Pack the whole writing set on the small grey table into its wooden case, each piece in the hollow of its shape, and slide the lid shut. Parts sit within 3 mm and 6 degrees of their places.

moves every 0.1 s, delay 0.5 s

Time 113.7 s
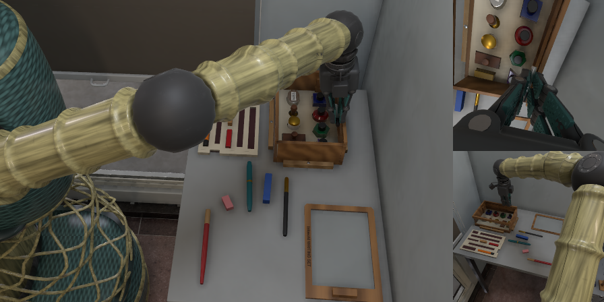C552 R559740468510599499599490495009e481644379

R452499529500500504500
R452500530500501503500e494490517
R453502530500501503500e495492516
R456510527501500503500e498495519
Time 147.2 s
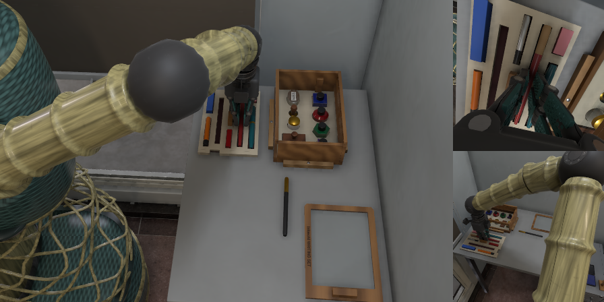C552 R507764485500600500600500493011e479638389

hold
hold
R500491501
R501481500
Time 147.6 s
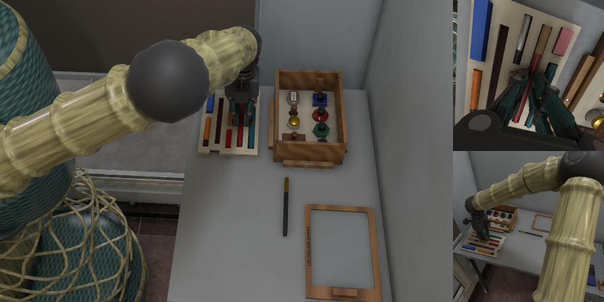C552 R507764485500600500600500494014e479639388

R501468499e490489489
R501459496e487487484
R505458485e485486476
R509465472500501500508e485490468
R512479460e487496463
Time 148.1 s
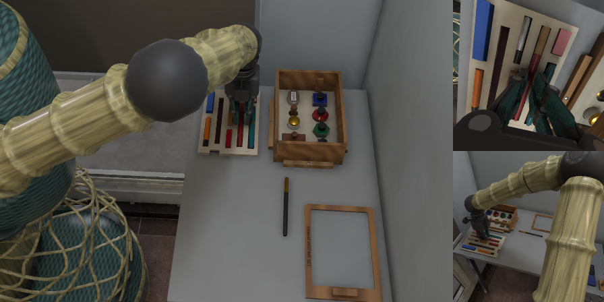C552 R507760485500600500600500494014e478637387

R515492453e489502461
R516498451e490506461
R516500450499501501500e490507462
R516500450e490507463
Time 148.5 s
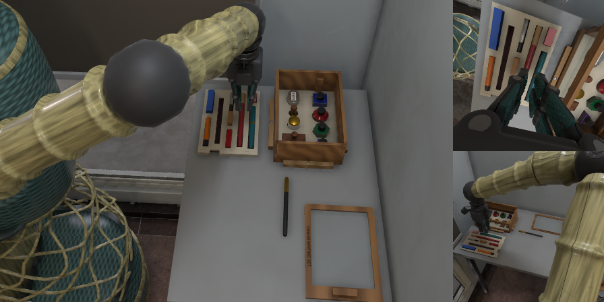C552 R509744480500600500600500494014e473632381

R516500451e488507464
R515500451e487508465
R515500451e487509466
R516502452499501499500e487510468
